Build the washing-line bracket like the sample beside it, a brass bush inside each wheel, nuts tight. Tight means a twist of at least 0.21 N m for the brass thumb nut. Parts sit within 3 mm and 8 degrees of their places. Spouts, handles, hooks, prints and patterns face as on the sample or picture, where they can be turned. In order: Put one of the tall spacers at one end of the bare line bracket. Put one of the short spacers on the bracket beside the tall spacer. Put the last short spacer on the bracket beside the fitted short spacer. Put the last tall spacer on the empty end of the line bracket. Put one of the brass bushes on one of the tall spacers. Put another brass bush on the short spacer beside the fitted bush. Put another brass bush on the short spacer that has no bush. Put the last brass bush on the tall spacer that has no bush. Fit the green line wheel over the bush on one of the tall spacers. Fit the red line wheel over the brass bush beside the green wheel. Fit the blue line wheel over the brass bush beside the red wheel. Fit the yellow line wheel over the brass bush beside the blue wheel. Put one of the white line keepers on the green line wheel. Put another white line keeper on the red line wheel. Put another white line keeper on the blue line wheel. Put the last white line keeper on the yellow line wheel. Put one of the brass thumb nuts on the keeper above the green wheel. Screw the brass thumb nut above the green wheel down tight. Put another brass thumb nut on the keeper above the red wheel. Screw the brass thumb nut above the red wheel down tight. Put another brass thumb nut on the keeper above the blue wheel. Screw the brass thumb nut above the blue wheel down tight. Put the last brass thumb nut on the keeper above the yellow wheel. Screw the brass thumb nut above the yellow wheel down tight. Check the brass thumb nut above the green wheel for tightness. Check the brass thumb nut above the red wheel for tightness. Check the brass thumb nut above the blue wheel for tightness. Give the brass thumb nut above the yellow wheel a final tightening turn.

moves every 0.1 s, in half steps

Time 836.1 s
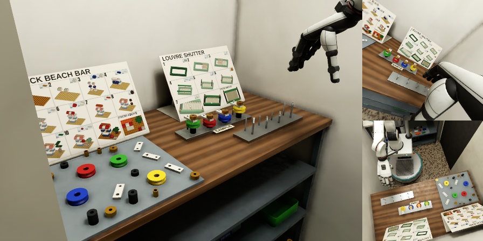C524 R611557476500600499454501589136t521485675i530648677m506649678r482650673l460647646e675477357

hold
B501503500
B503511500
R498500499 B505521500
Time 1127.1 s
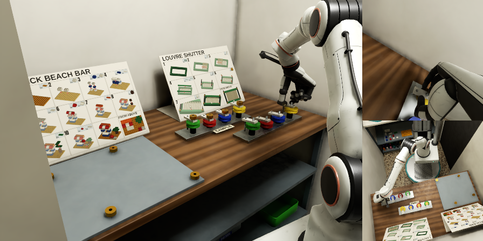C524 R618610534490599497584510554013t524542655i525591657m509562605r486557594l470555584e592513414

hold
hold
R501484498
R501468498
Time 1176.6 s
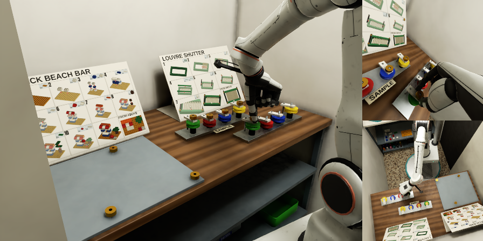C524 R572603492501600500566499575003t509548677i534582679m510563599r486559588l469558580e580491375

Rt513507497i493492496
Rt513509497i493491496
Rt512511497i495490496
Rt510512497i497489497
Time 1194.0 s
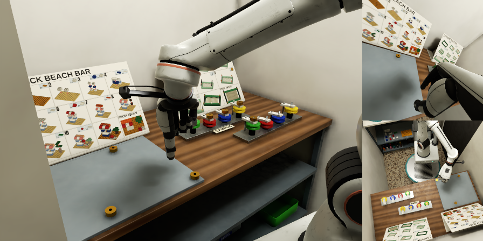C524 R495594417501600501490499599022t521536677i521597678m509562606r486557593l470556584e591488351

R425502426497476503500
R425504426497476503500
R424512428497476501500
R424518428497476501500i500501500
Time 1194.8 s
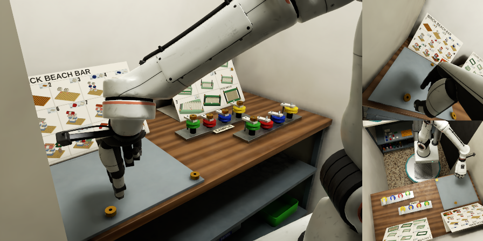C524 R465605388501600501457500590022t521536677i522597678m509562606r486557593l470556584e573489354

R484552482
R496536494
hold
hold
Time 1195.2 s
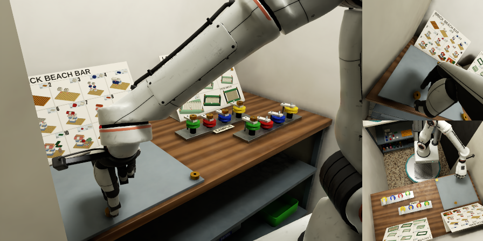C524 R462613386500600500455500589022t521536677i522597678m509562606r486557593l470556584e567490354

hold
R500500500
R500502500
R500508500
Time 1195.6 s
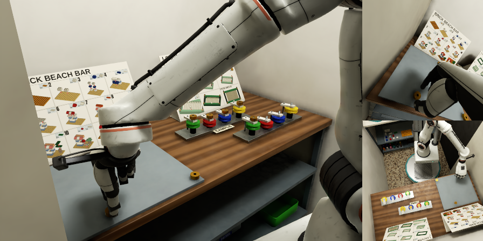C524 R462613385500600500455500589022t521536677i522597678m509562606r486557593l470556584e567490354

R500514500
R499518502
R500516500
R500512500
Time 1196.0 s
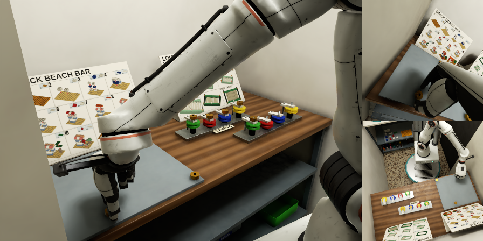C524 R461617386500600500455500589022t521536677i522597678m509562606r486557593l470556584e565491354

R502508501
hold
hold
hold
Rt500506500i500494500
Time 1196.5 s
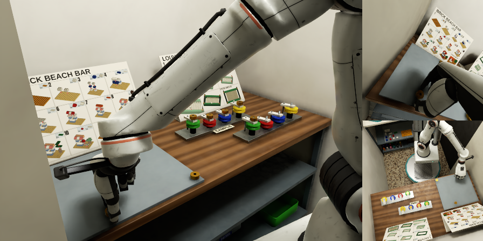C524 R462618386500600500455500589022t521536677i522597678m509562606r486557593l470556584e564491354

hold
Rt500506500i500494500
Rt500505500i500494500
Rt500505500i500494500
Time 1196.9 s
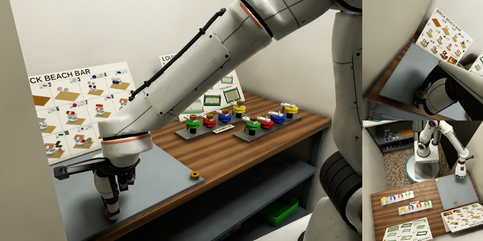C524 R461618386500600500455500589012t522543677i522590679m509562606r486557593l470556584e564491354

Rt500505500i501493500
Rt500503499i500496499
Rt500506498i501493498m500500497r500500498l500500498
Rt500510496i501490496m500499495r500500496l501500496
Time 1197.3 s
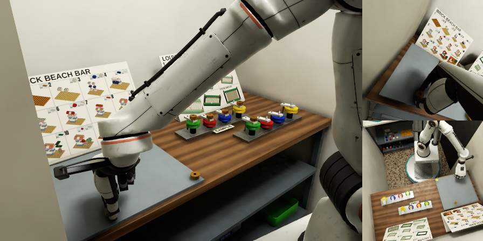C524 R461618386500600500455500589009t521544677i522587679m509562604r486557592l470556583e564491354

Rt501511497i502490497r500500496l501501496
Rt501512497i501489497m500500495r500500496l501501496
Rm500500495r500500496l501501497
Ri501489497r500501496l501501497
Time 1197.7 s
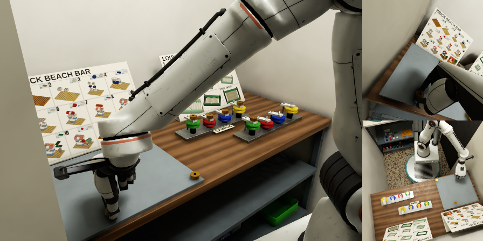C524 R462618386500600500455500589008t521545677i522587678m509562598r486557587l470557578e564491354

Rm500500496r500501496l500501497
Rm500500496r499501496l500501497
hold
Rm500500496r499501497l500501497
